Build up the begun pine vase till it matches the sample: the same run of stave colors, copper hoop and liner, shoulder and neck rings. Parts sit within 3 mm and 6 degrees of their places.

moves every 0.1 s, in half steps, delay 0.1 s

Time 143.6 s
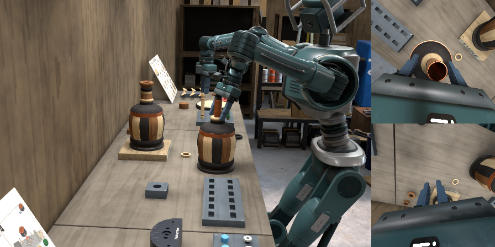C515 R525586728497600499545500411017e587527774 L533594653462590481455500589071e548521593

L500444500
L499412499
L494392486
L488390464e531454450
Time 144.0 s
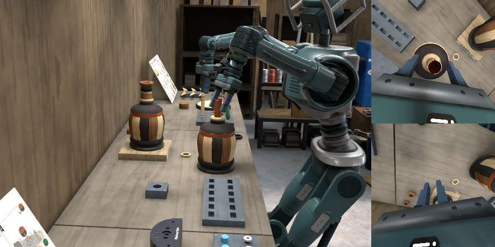C515 R525586728497600499545500411017e587527774 L533583653462590481455500590071e551516591

L481404438e535464431
L472424413e536480413
L468446395e536500401
L466466385500500500500e537514397
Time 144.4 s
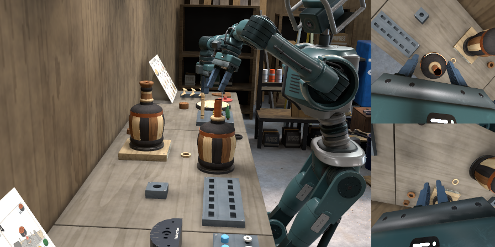C515 R525586728497600499545500411017e587527774 L530563641462591481456500590071e557509577

L464482384e540524400
L463496379e543532406
L463506379e544538413
L464516381e546542420
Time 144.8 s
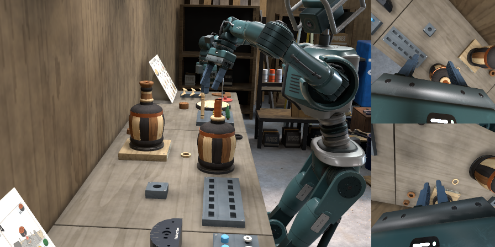C515 R525586728497600499545500411017e587527774 L522558617462591482456500590071e566514555

L466526385
L467538392
L474544409
L483544440
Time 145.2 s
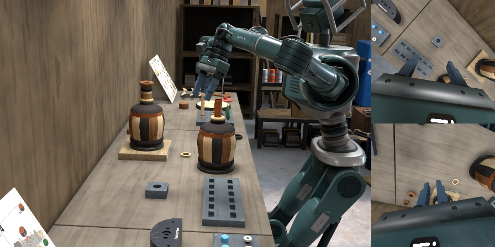C515 R525586728497600499545500411017e587527774 L515563593462591482456500590071e576524540

L492534470
L497518492
L499506499
hold
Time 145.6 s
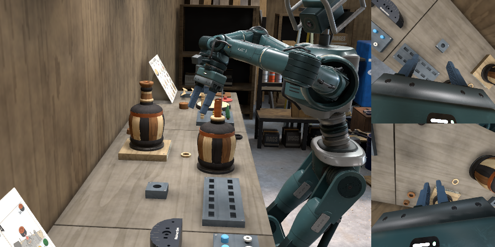C515 R525586728497600499545500411017e587527774 L513571584462591481456500590071e579529535

hold
B502499500
B512493500
R499500501 B526485500
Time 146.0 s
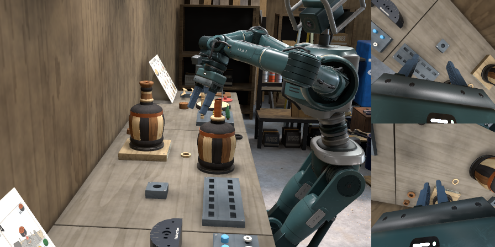C515 R524586728497600499545500411017e587527774 L512571584462591481456500590071e579529535

B538478500
B544475499
B544475499
B537479500
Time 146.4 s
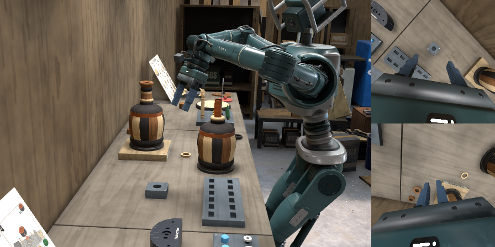C515 R509586739497600499545500410017e573527783 L497571595462591481456500590071e566529544

B524486500
hold
hold
hold
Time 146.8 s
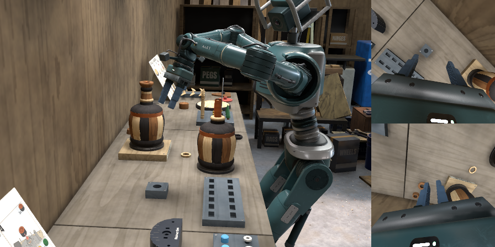C515 R500586744498600498544500410017e563527790 L488571601462591481456500590071e554529552

hold
hold
hold
hold
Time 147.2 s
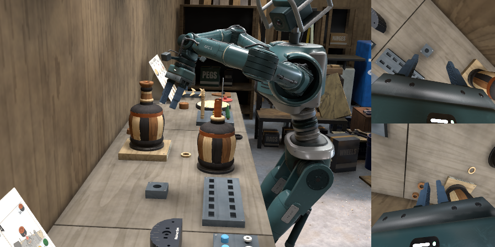C515 R501586744497600499545500410017e563527790 L489571600462591481456500590071e555529551

R487492505500500500508 L508488483
R468490511499502501525 L516476466
R442506517496510510500 L531480438
R419530522495516517535 L540494420
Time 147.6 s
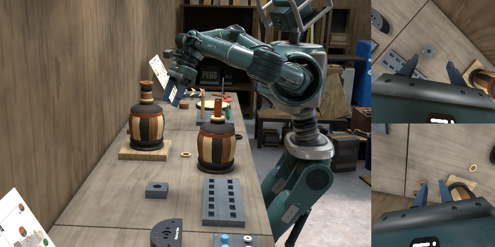C515 R496585745496600498543500410033e562527789 L491568596462591482456500590071e558530549

R400552529491526527500 L535510428
R390564531488534536524 L521520454
R389572535490538540500e479534493 L509516481
R389574535493540543500 L503506494
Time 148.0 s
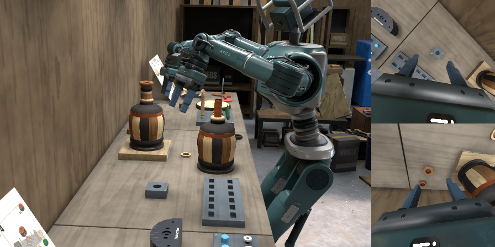C515 R476596751475597493524500403069e557533787 L497570583462591482456499590071e570537542

R392574535497540544500 L501502499
R396578537500538544500
R400580535503538544500
R405584534504536542500
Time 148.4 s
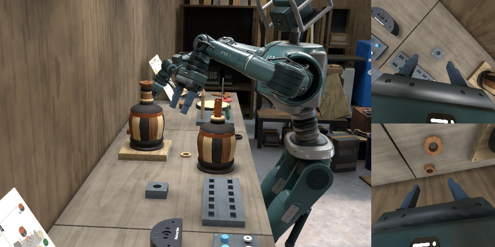C515 R453612758447585503496501400071e551541783 L498570583462591481456500590071e571538541

R414588529504530534500
R430588524503520525500
R458572515502512516500
R483552506
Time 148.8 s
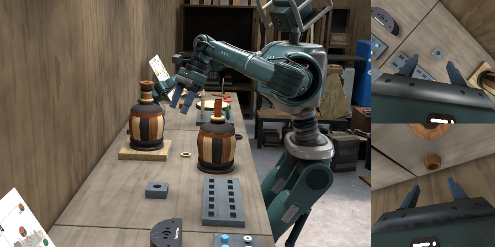C515 R437630764432572516478500403071e541555772 L498570583462591481456500590071e571538541

R496528502
R499512501501500501500
hold
hold
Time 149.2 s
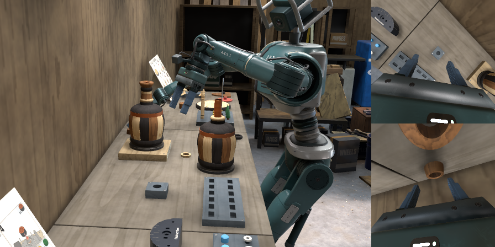C515 R436635764431571517476500403071e539561768 L498570583462591481456500590071e571538541

hold
R497514492e491504486
R495528485
R497538486
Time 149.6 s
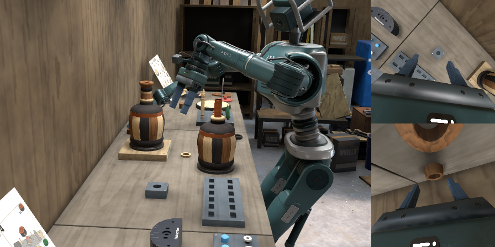C515 R435637763431571517476500403071e539561767 L498570583462591481456500590071e571538541

R498538496500500500460
R500528500500500500460
R500510500500500500460
R500500500500500500460
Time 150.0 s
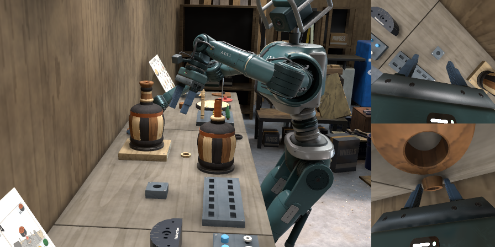C515 R435644762431571517476500403051e537566763 L498570583462591481456500590071e571538541

R500498500500500500490
R500500500500500500490
R500496500500500500490
R501476499
R504450496
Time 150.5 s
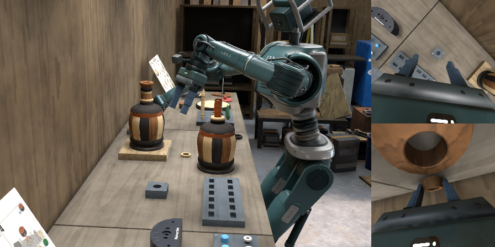C515 R435643762431571517476500403048e537566763 L498570583462591481456500590071e571538541

R517424483500496500500
R530408465500490500500
R541402448500482500500e531422554
R551408435499476499500e537426549
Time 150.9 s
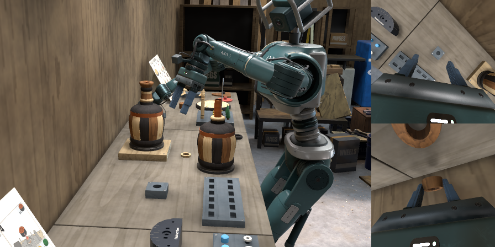C515 R439626757430570514481500402048e540556771 L498570583462591481456500590071e571538541

R559416426499468499500e538436544
R566422422499462499500
R567424418500458500500
R570430415500458500500
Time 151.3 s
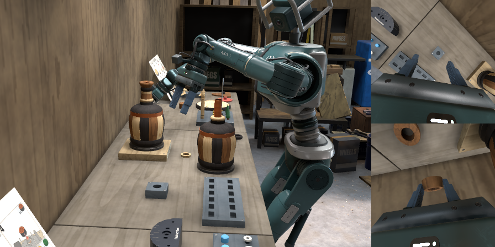C515 R452608742429570497504500400048e549542781 L498570583462591481456500590071e571538541

R571434413499458499500e535456522
R573434412499456499500e530456515
R574436410499456499500e529462513
R577442410500458500500e523466508
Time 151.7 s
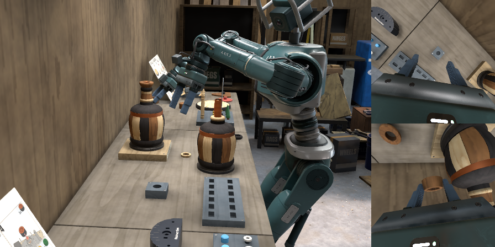C515 R467594724433570476534500406048e556533786 L498570583462591481456500590071e571538541

R577444410500458500500
R580444410500458500500
R581446409499456499500
R581450409499456499500
